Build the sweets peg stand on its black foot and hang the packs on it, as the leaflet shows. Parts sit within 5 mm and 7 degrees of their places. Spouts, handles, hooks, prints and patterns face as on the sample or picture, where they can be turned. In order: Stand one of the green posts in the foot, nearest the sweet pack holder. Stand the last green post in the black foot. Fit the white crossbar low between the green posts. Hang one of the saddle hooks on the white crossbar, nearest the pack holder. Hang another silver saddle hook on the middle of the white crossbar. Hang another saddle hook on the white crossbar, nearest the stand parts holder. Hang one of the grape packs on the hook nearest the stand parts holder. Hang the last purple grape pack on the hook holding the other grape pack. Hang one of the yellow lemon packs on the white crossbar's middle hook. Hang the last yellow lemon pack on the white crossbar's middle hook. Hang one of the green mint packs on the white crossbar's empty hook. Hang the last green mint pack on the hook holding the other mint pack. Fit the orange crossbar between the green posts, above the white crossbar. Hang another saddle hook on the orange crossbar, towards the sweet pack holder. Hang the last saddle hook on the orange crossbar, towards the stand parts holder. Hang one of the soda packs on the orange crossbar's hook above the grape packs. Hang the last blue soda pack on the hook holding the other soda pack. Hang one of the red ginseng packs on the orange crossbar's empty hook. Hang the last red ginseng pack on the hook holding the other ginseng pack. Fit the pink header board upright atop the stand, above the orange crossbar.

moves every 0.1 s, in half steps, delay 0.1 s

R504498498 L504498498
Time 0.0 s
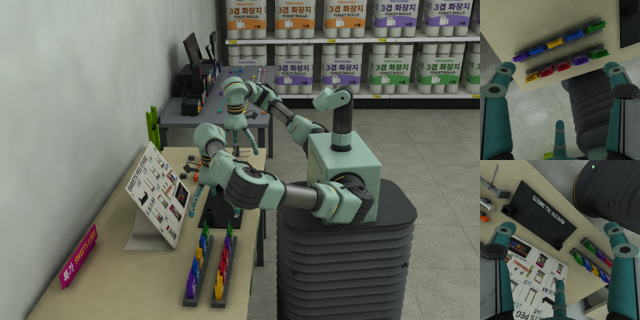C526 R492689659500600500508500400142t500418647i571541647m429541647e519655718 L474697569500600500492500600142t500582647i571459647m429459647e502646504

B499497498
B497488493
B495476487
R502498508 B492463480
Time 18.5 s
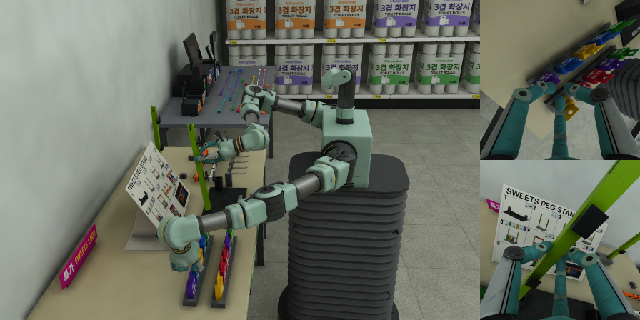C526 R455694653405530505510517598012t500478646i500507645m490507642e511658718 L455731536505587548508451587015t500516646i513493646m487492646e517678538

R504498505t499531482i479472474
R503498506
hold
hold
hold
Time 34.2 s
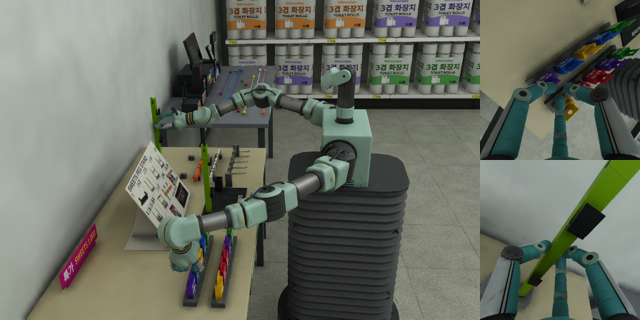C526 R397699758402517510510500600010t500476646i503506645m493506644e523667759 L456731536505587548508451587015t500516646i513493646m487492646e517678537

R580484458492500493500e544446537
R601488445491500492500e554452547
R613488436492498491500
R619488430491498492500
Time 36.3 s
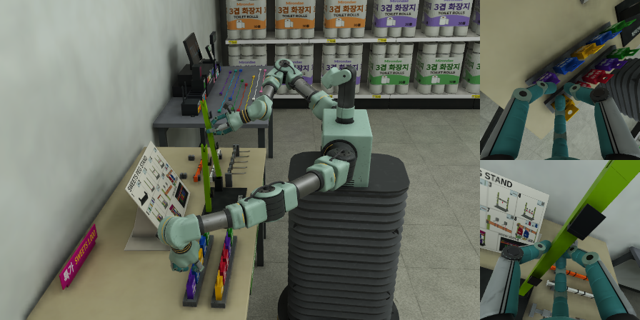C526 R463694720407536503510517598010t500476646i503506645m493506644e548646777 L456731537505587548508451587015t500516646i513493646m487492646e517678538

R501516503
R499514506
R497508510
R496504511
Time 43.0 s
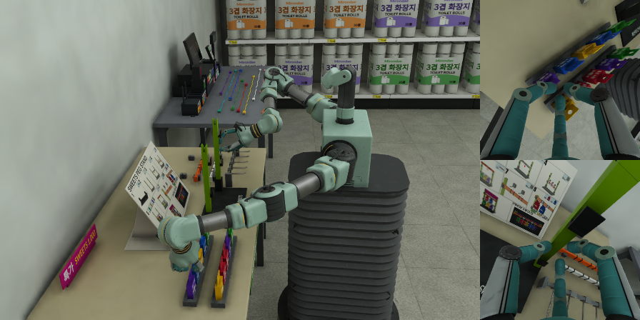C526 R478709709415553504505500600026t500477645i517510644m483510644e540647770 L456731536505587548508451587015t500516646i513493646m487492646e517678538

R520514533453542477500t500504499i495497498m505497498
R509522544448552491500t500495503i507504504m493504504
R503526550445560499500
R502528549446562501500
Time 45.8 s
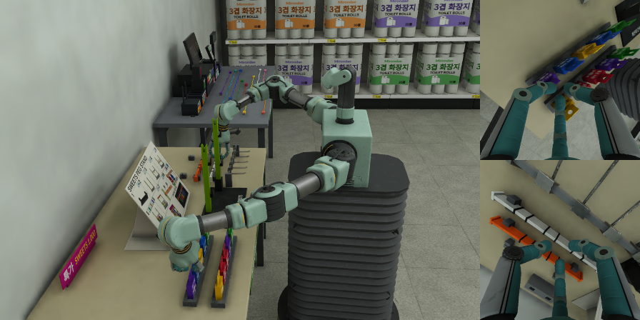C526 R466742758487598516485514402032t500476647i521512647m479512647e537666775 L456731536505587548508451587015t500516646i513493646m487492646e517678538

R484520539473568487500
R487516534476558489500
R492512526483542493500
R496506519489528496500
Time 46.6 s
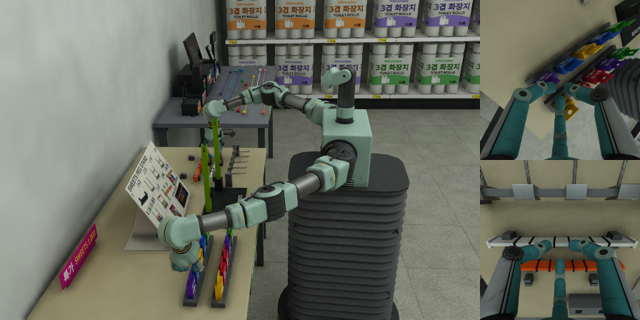C526 R463746765500600500442500419032t500476647i521512647m479512647e532671772 L456731537505587548508451587015t500516646i513493646m487492646e517678538

hold
hold
R504510498
R504522498
R503538495
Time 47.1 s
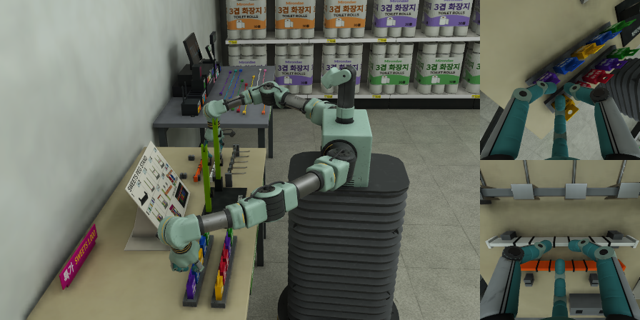C526 R463747765500600500441500419032t500476647i521512647m479512647e532671771 L456731536505587548508451587015t500516646i513493646m487492646e517678538

R502544497
R504544498
R503536499
R503522502
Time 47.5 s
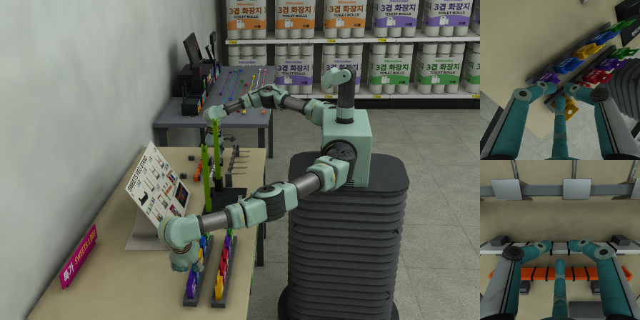C526 R463754764500600500441500419032t500476647i521512647m479512647e531676771 L456732536505587548508451587015t500516646i513493646m487492646e517678538

hold
hold
hold
Rt500504500i496498500m504498500
Rt500505500m504497500
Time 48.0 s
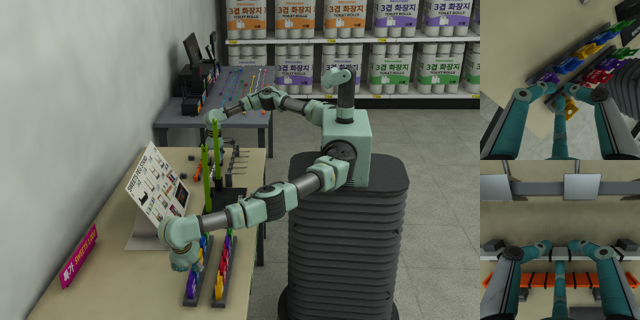C526 R463757764500600500442500419032t500476647i521512647m479512647e531677771 L456731536505587548508451587015t500516646i513493646m487492646e517678538

Rt500505500i495497500m505497500
Rt500505500i495497500m505497500
Rt500505500i495497500m505497500
Rt500505500i495497500m505497500
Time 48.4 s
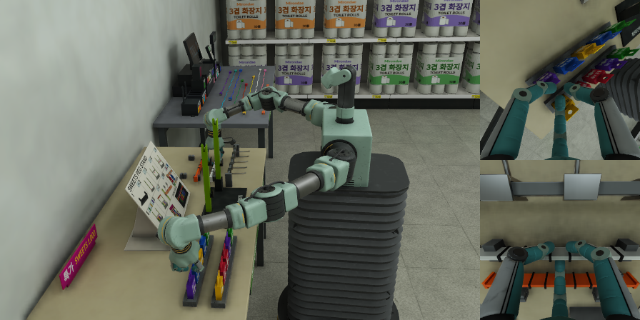C526 R463757764500600500442500419019t500483647i515509647m485509647e531677771 L456731536505587548508451587015t500516646i513493646m487492646e517678538

Rt500505500i495497500m505497500
Rt500500499i495497500m501500500
Ri494497500m500500499
Rt500499499i494497499
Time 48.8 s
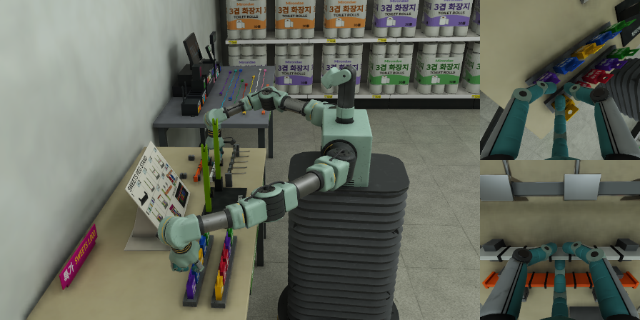C526 R463756764500600500441500419013t500486647i512506647m486508648e531676771 L456731536505587548508451587015t500516646i513493646m487492646e517678538

Ri494497499
R503498499t500505498i491496495m510494495
Rt500516491i479489484m524487485
Rt500525485i470484472m534481473
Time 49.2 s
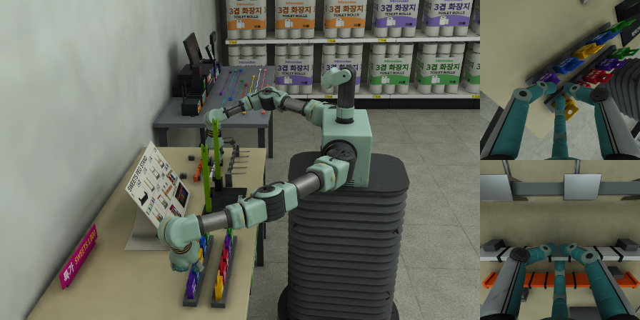C526 R463757764500600500441500419007t500487645i506501646m486507647e531677771 L456731536505587548508451587015t500516646i513493646m487492646e517678538

R503496502t500523484i469485469m535481470
R503486502t500517490i474488479m529485478
R504472500t500514492i478490482m526487482
R507448500
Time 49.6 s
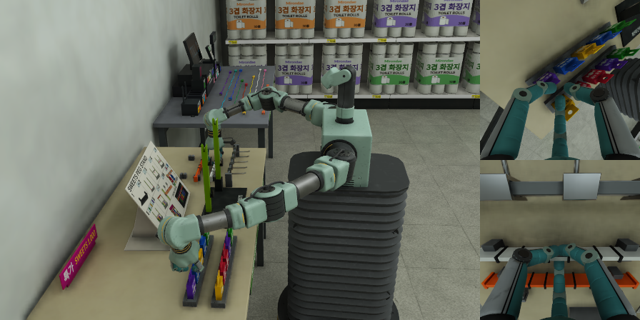C526 R463756764500600500442500419003t500491643i505500645m488505646e531676771 L456732536505587548508451587015t500516646i513493646m487492646e517678538

R516426500e513454505
R538408501
R561400498i477490482
R580398489t500517490i474488479m529485479
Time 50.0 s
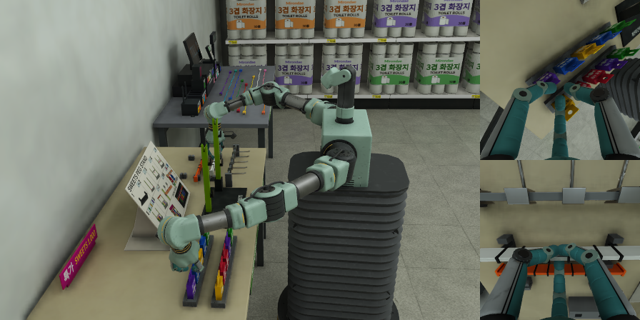C526 R466744764500600500442500419003t500491644i505500645m488506646e537667775 L456732536505587548508451587015t500516646i513493646m487492646e517678538

R588402475t500519488i472487475m532483475
R588406456t500521485i469486471m534482471
R585414436
R576424417
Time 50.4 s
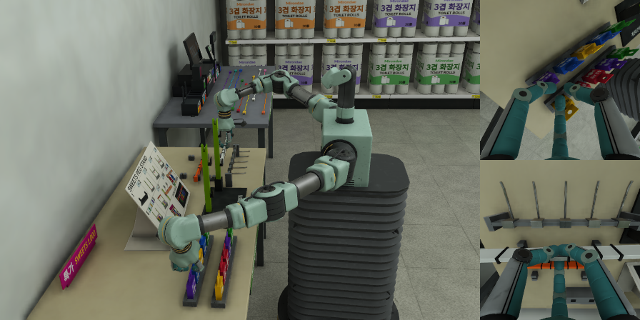C526 R480728760499600500442500419002t500491643i505500645m488506646e548656781 L456731537505587548508451587015t500516646i513493646m487492646e517678538

R569436401t500521486e519440488
R558448388e500442472
R547456379e484444460
R536466373e469450450
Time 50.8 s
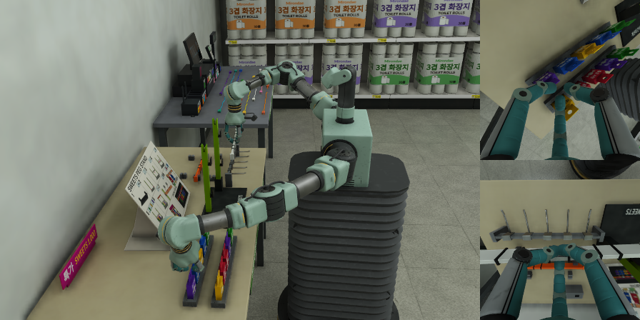C526 R491718744499600501442500419002t500492643i505500645m488506646e551646779 L456731537505587548508451587015t500516646i513493646m487492646e517678538

R525474369498498499500e456454440
R514482367
R504486366
R494492367
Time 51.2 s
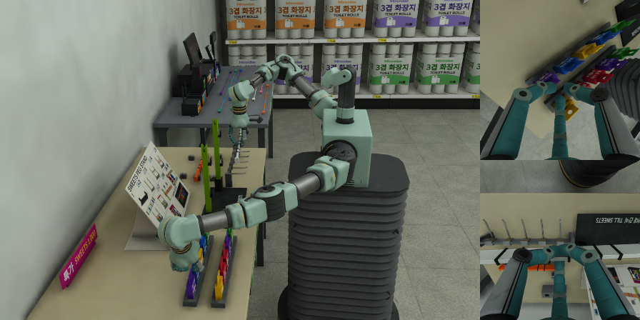C526 R495714722500600501442500418002t500492643i505500645m488506646e544638768 L456731536505587548508451587015t500516646i513493646m487492646e517678538

R485496366
R472500368
R461500371
R448502378
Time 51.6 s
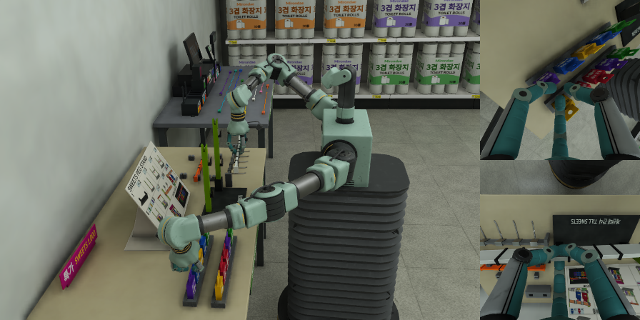C526 R493714702500600500442501418002t500492643i505500645m488506646e535635755 L456732536505587548508451587015t500516646i513493646m487492646e517678538

R440504384
R435504400
R435504416
R448500442
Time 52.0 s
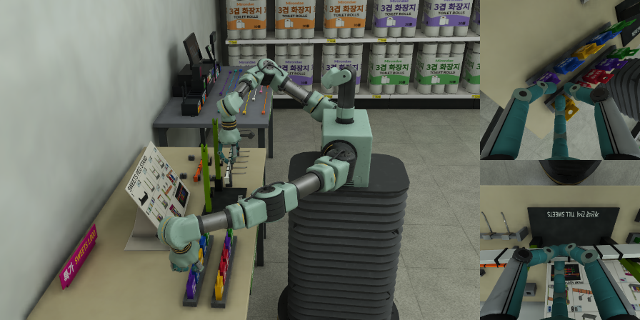C526 R482715680501600500442501418002t500492643i505500645m488506646e522638733 L455732536505587548508451587015t500516646i513493646m487492646e517678538

R463500465
R479498484
hold
R500496500
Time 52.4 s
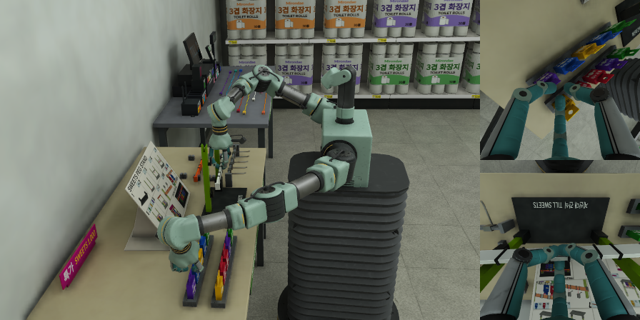C526 R476716674500600500442500418002t500492643i505500645m488506646e519640727 L455731536505587548508451587015t500516646i513493646m487492646e517678537

hold
hold
R495498501499502506500
R486500501498506508500e497502494
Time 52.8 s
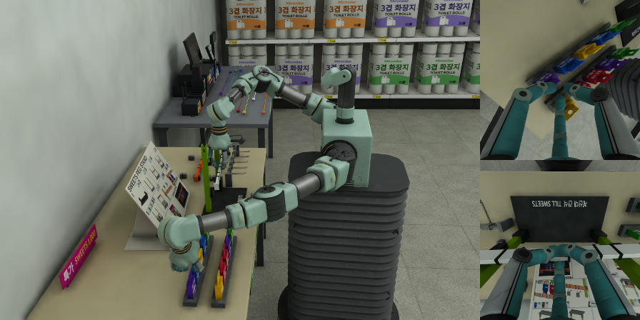C526 R475715673500600500442500418002t500492643i505500645m488506646e519640727 L456731536505587548508451587015t500516646i513493646m487492646e517678538

R476502502497506510500e495506493
R473504503498506508500
R479510504
R487514502
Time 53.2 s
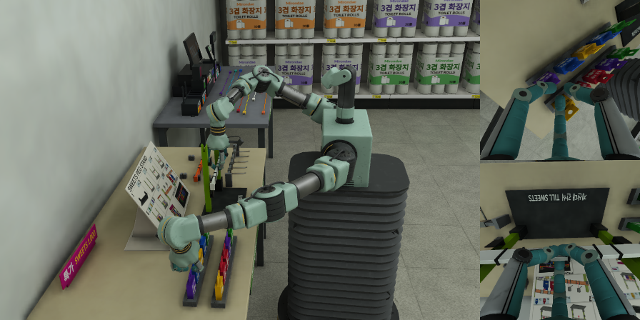C526 R471716673495600499440496420002t500492643i505500645m488506646e519640726 L456732536505587548508451587015t500516646i513493646m487492646e517678538

R496518502
R499516502
R501510503
hold
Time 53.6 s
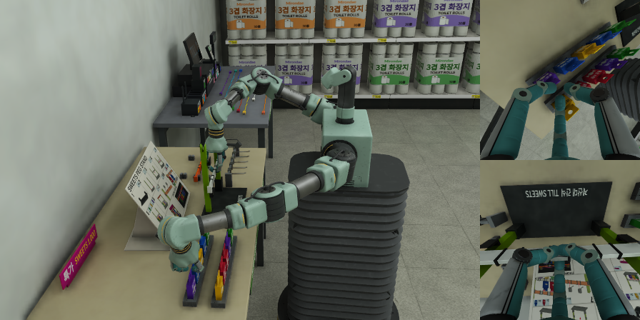C526 R470719673495600499439496420002t500492643i505500645m488506646e518643726 L456731536505587548508451587015t500516646i513493646m487492646e517678538

hold
hold
R502490504
R503482502
R508474502
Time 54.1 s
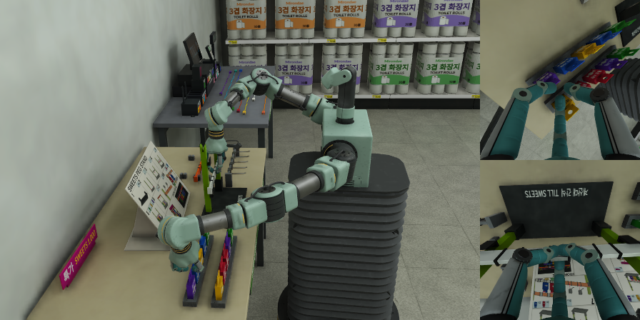C526 R470720673495600499439496421002t500492643i505500645m488506646e518642726 L456731536505587548508451587015t500516646i513493646m487492646e517678538

R516470500
R523476500
R526486499
R521492500
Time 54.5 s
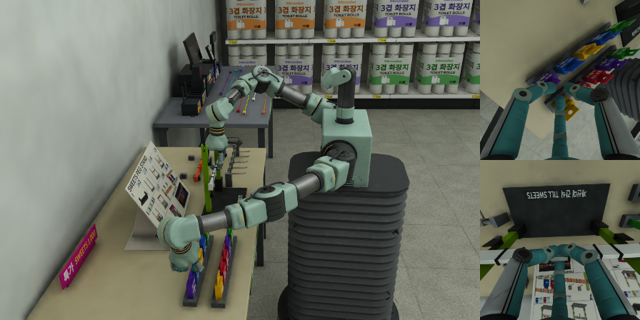C526 R472716673495600499439496421002t500492643i505500645m488506646e520639727 L455731536505587548508451587015t500516646i513493646m487492646e517678538

hold
hold
hold
hold
hold
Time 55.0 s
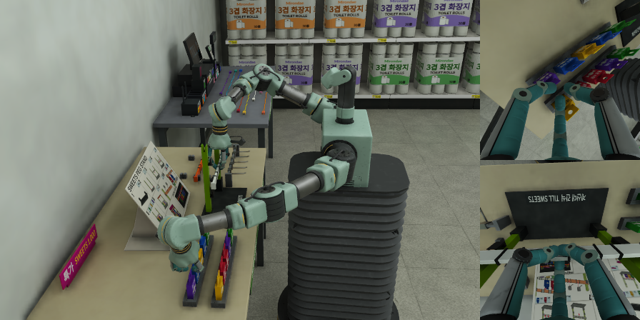C526 R474715673495600499439496421002t500492643i505500645m488506646e520639728 L455731536505587548508451587015t500516646i513493646m487492646e517678538

hold
R496500502
R491504504498502499500
R484508504
R479508504
R484510504
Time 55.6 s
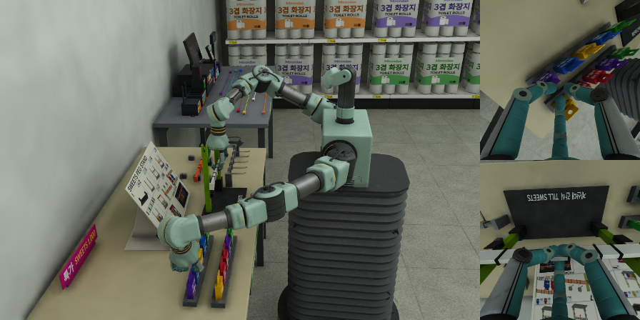C526 R471717673495600498439496421002t500492643i505500645m488506646e519641727 L455731536505587548508451587015t500516646i513493646m487492646e517678538

R492512502
R501514503
R501512503
R501508503
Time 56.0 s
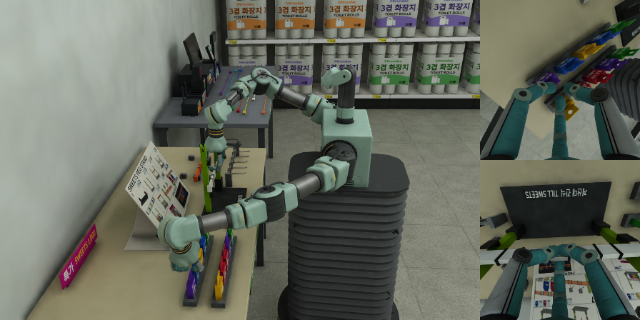C526 R470719674495600498439496421002t500492643i505500645m488506646e518643727 L456731536505587548508451587015t500516646i513493646m487492646e517678538

hold
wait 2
R502504501
R503510502
R503516502
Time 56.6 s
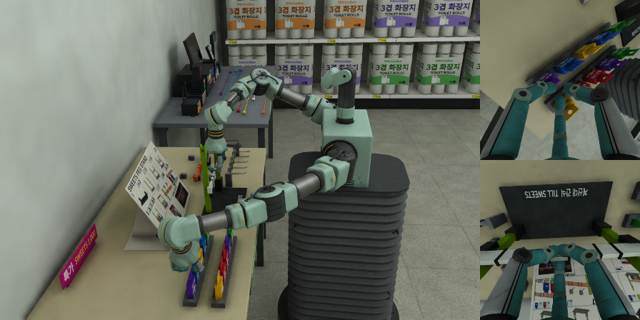C526 R470720674495600498439496421002t500492643i505500645m488506646e518644727 L456731536505587548508451587015t500516646i513493646m487492646e517678538

R505520503
R506518501
R506516501
hold
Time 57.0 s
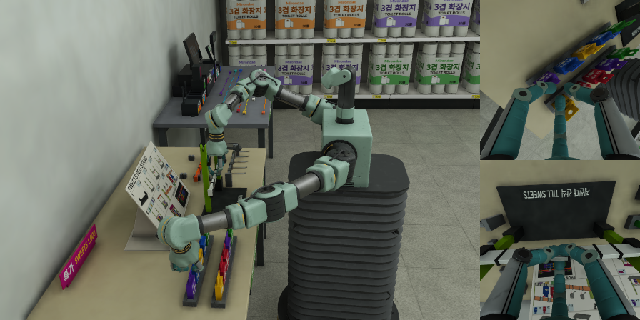C526 R470724674496600498439496421002t500492643i505500645m488506646e517645727 L455732536505587548508451587015t500516646i513493646m487492646e517678538

hold
R503500502
hold
hold
Rt500511494i483492488m519490488
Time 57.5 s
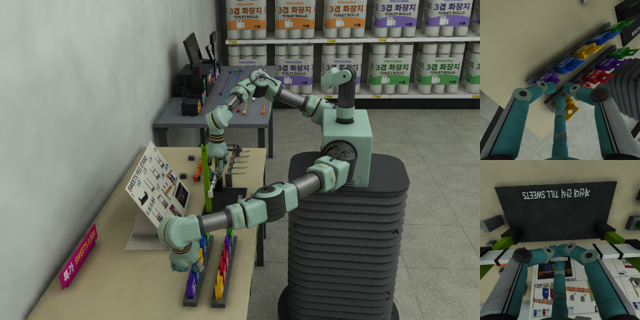C526 R471725674495600498439495421002t500491643i505500645m488506646e517645728 L456731536505587548508451587015t500516646i513493646m487492646e517678538

Rt500499500i499500500m501500500
Rt500499500i501501500m499501500
Rt500498500i502501500m498501500
Rt500497499i503502499m498501499
Rt500491501i510507500m494503500
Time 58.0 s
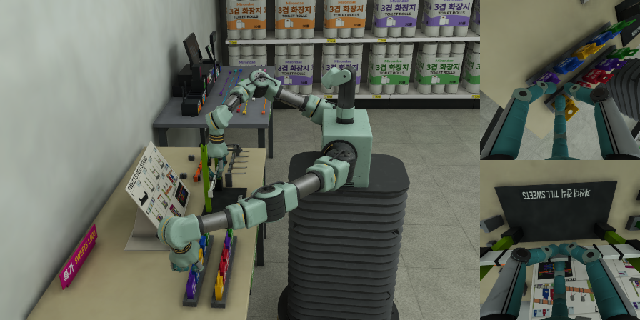C526 R471725674495600498439495421008t500488643i508501645m485508646e517646728 L455732536505587548508451587015t500516646i513493646m487492646e517678538

Rt500483502i519514501m486508500
Rt500483503m489507501
Rt500490502i511508501m493505500
Ri504503501
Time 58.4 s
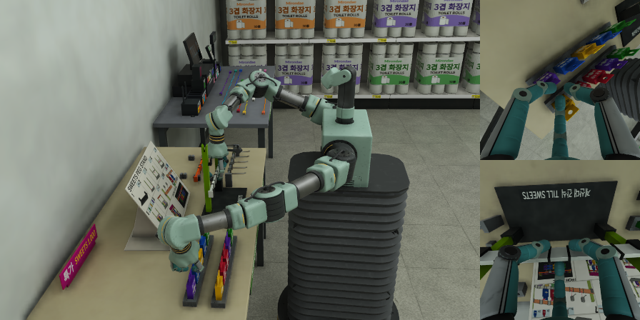C526 R471725674495600498439496421043t500471646i525514646m474514647e517646728 L456731536505587548508451587015t500516646i513493646m487492646e517678538

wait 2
R503492502
R502482501
R506468506m501500500
R511454509
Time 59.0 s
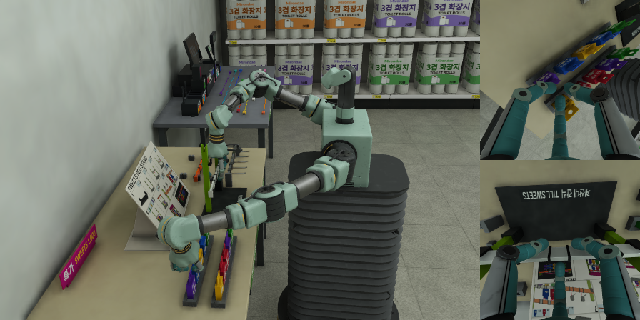C526 R471724674495600498439496421044t500470647i526515647m473515646e517645728 L455731536505587548508451587015t500516646i513493646m487492646e517678538

R527450525499498502500e522466522
R548458541496498500500e532464549
R567470564494498499500
R580484581491498499500
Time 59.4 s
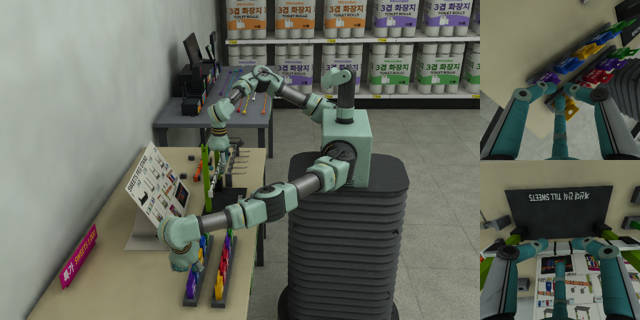C526 R475717678495600497439494421044t500470647i526515647m474515646e523638735 L455732536505587549508451587015t500516646i513493646m487492646e517678538

R582496594489498498500
R578508601489498498500
R568522606490498497500
R554534610490498497500
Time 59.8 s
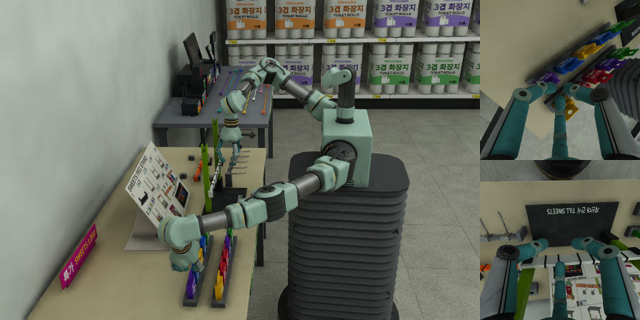C526 R488716693495599491440490420044t500470647i526515647m474515646e532639755 L456731537505587548508451587015t500516646i513493646m487492646e517678538

R537546612490498497500
R518556612491496499500
R497562609491496499500
R477566604491498499500
